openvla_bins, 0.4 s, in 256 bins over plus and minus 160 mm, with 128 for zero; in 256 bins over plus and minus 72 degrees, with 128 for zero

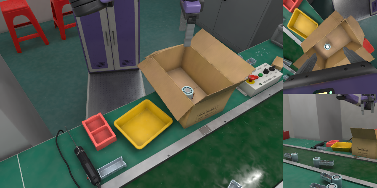R 167 -228 789, 2 65 76, -3 -76 65, 96. Camera 802, 0 -66 -75

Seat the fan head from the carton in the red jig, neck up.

146 161 148 127 134 137 209
